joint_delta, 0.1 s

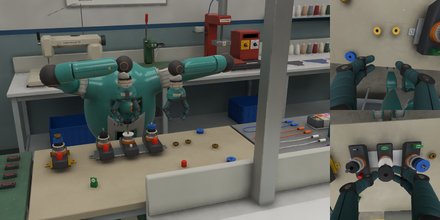R joints 133 55 -75 103 112 -96 -10, 453 -57 157, 0 0 -100, 1 100 0, 29, tips 0 -23 145, 12 23 146, -12 23 146. L joints 123 83 -72 133 -69 91 -10, 374 192 106, 2 0 -100, 2 -100 0, 46, tips 0 32 145, 12 -31 147, -12 -31 147. Torso joints 368. Base. Camera 1867 -319 688, -90 28 -33, 30 96 -1

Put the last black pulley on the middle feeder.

R499500500499500501499485t500515495i500489497m500489497 L455602508529494491415499t500500501i500500500m500500500 B500500500
